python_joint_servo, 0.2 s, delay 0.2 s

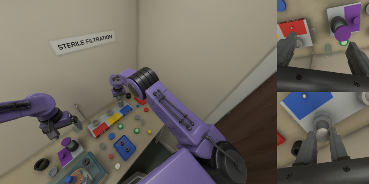R joints 118 -14 -5 63 28 -58 25, 644 -165 124, 10 -1 -100, 11 99 0, 27. L joints 151 14 23 109 -13 -61 46, 471 161 233, 0 0 -100, 7 100 0, 94. Torso joints 825. Base. Camera 122 -41 696, 63 -36 -69, -50 -87 0
right.servo_j([2.062, -0.236, -0.087, 1.101, 0.485, -1.018, 0.431])
right.gripper.move(0.027)
left.servo_j([2.641, 0.242, 0.405, 1.900, -0.220, -1.065, 0.804])
left.gripper.move(0.094)
torso.move(0.825)
base.move(0.000, 0.000, 0.000)

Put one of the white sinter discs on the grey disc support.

right.servo_j([1.976, -0.234, -0.098, 1.054, 0.469, -0.973, 0.421])
right.gripper.move(0.022)
left.servo_j([2.642, 0.243, 0.404, 1.902, -0.221, -1.064, 0.804])
